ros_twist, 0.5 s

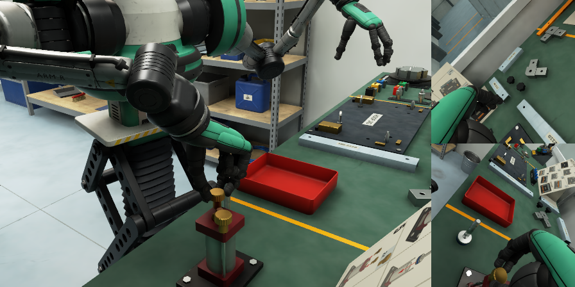R 409 -128 146, 1 -1 -100, -2 100 -1, 18, tips 17 32 125, 23 64 125, 6 65 125, -10 42 56, -22 42 51. L 314 446 259, 1 0 -100, -100 0 -1, 96, tips 15 12 123, 21 -106 124, 4 -106 125, -12 -107 122, -28 -104 102. Base. Camera 777 -443 435, -69 60 -40, 66 75 -2

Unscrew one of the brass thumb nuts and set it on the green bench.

right_twist: {linear: {x: 0.000, y: 0.001, z: 0.001}, angular: {x: 0.01, y: -0.01, z: 2.07}}
right_gripper: {position: 0.003}
right_thumb: {thumb_x: -0.004, thumb_y: -0.001, thumb_z: -0.001}
right_index: {index_x: 0.000, index_y: 0.000, index_z: 0.000}
right_middle: {middle_x: 0.000, middle_y: 0.000, middle_z: 0.000}
right_ring: {ring_x: 0.000, ring_y: 0.000, ring_z: 0.000}
right_little: {little_x: 0.000, little_y: 0.000, little_z: 0.000}
left_twist: {linear: {x: 0.000, y: 0.000, z: 0.000}, angular: {x: 0.00, y: 0.00, z: 0.00}}
left_gripper: {position: 0.096}
left_thumb: {thumb_x: 0.000, thumb_y: 0.000, thumb_z: 0.000}
left_index: {index_x: 0.000, index_y: 0.000, index_z: 0.000}
left_middle: {middle_x: 0.000, middle_y: 0.000, middle_z: 0.000}
left_ring: {ring_x: 0.000, ring_y: 0.000, ring_z: 0.000}
left_little: {little_x: 0.000, little_y: 0.000, little_z: 0.000}
cmd_vel: {linear: {x: 0.000, y: 0.000}, angular: {z: 0.000}}
